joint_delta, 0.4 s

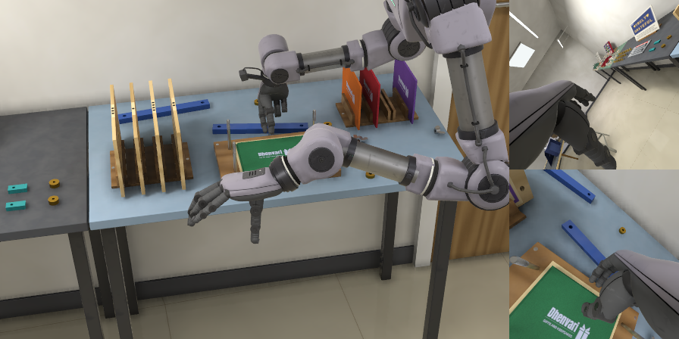R joints -17 8 101 -1 -84 88, 292 -327 59, -4 47 -88, 7 -88 -47, 38, tips 15 20 124, 23 73 125, 5 74 125, -11 40 66, -27 37 59. L joints -20 18 130 0 -50 0, 432 342 297, 41 23 -89, -91 21 -36, 96, tips 15 12 123, 26 -105 124, 5 -106 125, -16 -106 122, -40 -102 103. Torso joints 645. Base. Camera 445 1501 1264, -5 -81 -59, -100 8 -3

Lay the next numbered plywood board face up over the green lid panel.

R500499516499488490500t500500500i500500500m500500500r500500499l500501500 B500500500
